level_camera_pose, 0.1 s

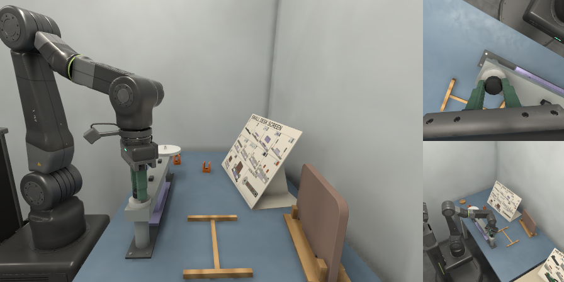R -164 252 476, 0 100 0, -57 0 82, 30. Base. Camera 405, 1 25 97, 100 -3 0
R459563369500600500443500582030 B500500500

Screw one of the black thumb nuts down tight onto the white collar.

R459563369500600500489500599025
